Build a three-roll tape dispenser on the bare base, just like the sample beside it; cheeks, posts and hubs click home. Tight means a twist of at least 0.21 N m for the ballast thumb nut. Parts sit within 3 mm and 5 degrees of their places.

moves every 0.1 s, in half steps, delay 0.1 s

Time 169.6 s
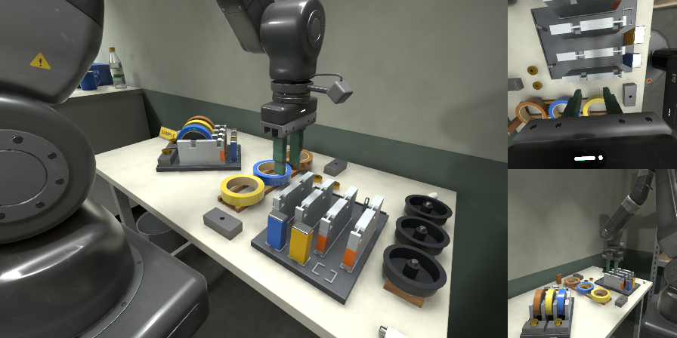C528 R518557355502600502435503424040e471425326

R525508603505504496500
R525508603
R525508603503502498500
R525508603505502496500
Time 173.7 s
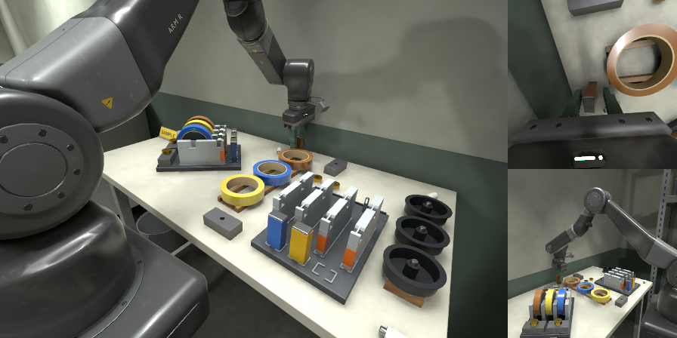C528 R537579432508599508430512430034e485463372

hold
hold
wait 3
R499486498
R499470498
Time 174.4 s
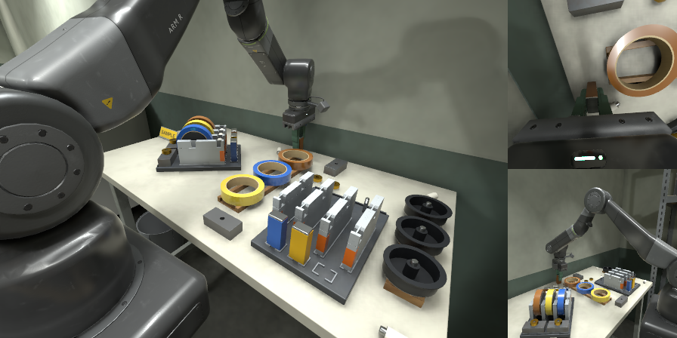C528 R538578432508599508430512430018e485462372

R497446490
R496430478
R496422456
R495430435498498501500
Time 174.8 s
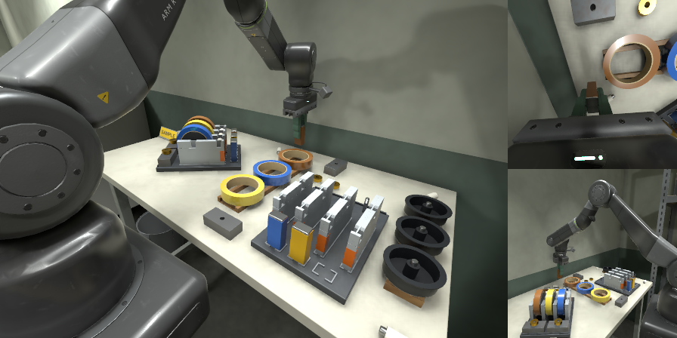C528 R537565427508599509430512430018e483453365

R494448413497498502500
R492466397497498502500
R491480388497498502500
R491486385497498502500
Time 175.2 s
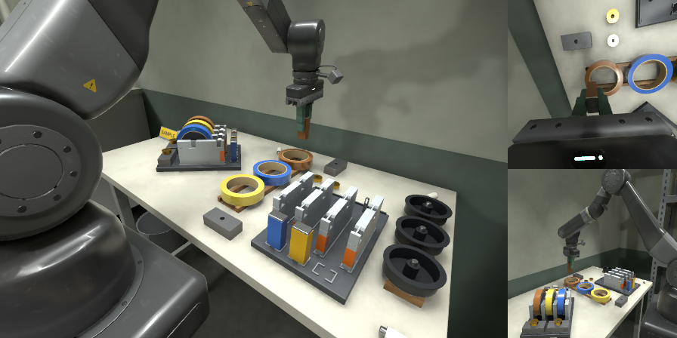C528 R536556407507599507431510429018e480440351

R491490385497498502500
R491490385497496502500
R490488387497496502500
R490488387497498502500
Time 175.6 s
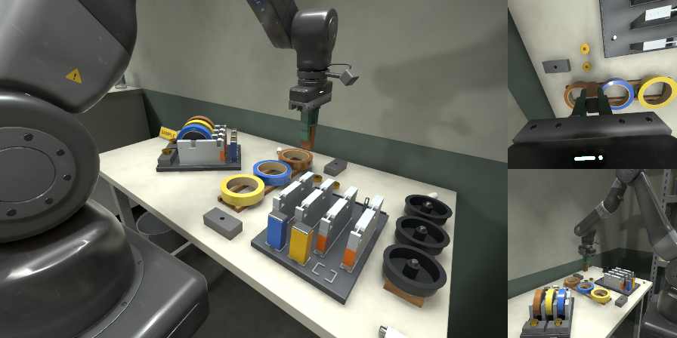C528 R534554382505600506432508427018e478432337

R490488387497498502500
R491488385497498502500
R492488387497498502500
R492488387497496502500
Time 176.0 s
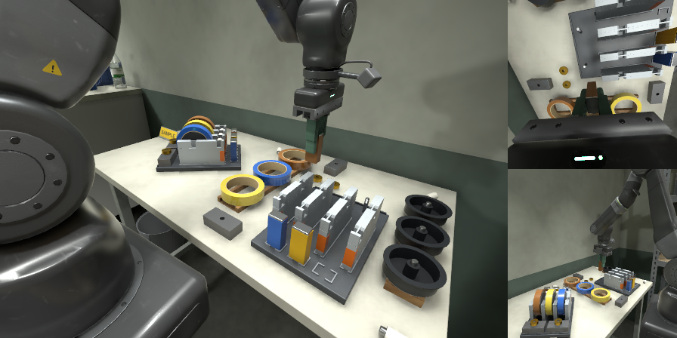C528 R532552358503600504433505426018e475426324

R490490387497496502500
R490490387494498502500
R491490385494498502500
R491492388
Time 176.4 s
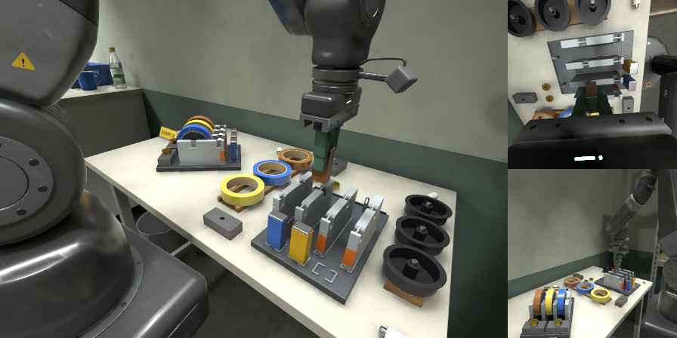C528 R530550334501600502435502424018e472422312

R493504394497498502500
R493518404497496502500
R495538425
R497552448497498500500
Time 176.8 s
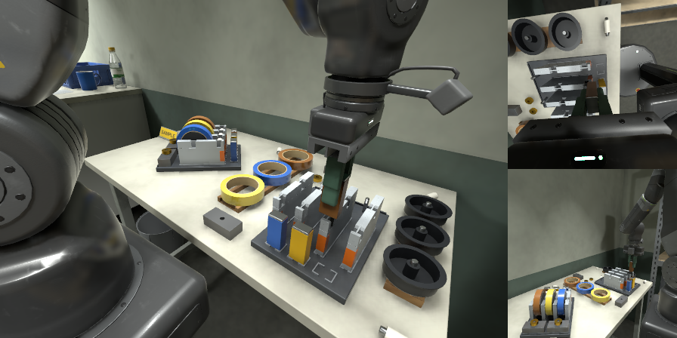C528 R529554313500600501436501423018e473421306

R499560471
R498558487
R498546494
R499530498
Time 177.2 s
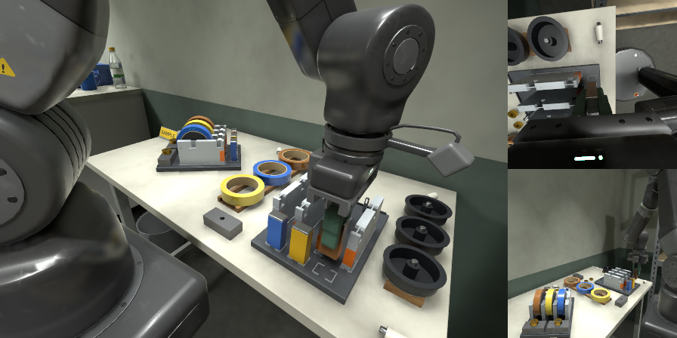C528 R529566309500600500437500422018e485426309

R498514501
hold
hold
hold
hold
